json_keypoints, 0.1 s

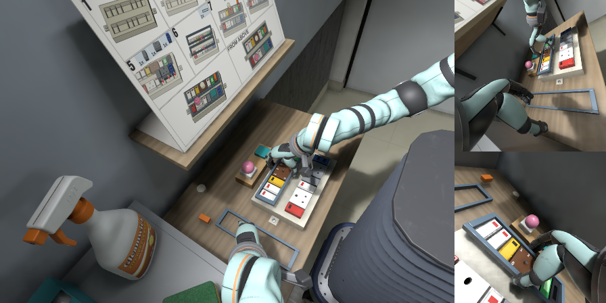R 425 46 58, -11 2 -99, 99 0 -11, 54, tips 13 5 105, 17 71 106, 3 72 106. L 374 294 123, 0 0 -100, -71 71 0, 51, tips 13 -7 105, 18 -71 106, 4 -70 105. Base. Camera 269 408 671, 43 -44 -79, -82 -56 -14
{"right": {"points": [437.6, 43.3, 177.1, 388.1, 45.5, 61.7, 461.3, 45.6, 53.8], "thumb": [12.7, 5.3, 104.7], "index": [17.4, 71.1, 105.5], "middle": [2.9, 71.7, 105.5]}, "left": {"points": [373.5, 294.1, 242.9, 349.0, 318.8, 122.7, 398.8, 268.9, 123.0], "thumb": [12.7, -7.5, 104.6], "index": [17.9, -70.7, 105.6], "middle": [3.7, -70.5, 105.5]}, "base": [0.0, 0.0, 0.000]}

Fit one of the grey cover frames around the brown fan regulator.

{"right": {"points": [426.6, 44.5, 173.2, 394.6, 46.3, 53.9, 453.2, 46.5, 52.6], "thumb": [13.6, 26.3, 102.7], "index": [16.9, 55.9, 104.1], "middle": [3.1, 63.7, 104.5]}, "left": {"points": [372.9, 294.2, 243.1, 348.6, 318.9, 122.9, 398.3, 269.1, 123.2], "thumb": [12.7, -7.8, 104.6], "index": [18.2, -70.2, 105.6], "middle": [3.8, -70.3, 105.4]}}
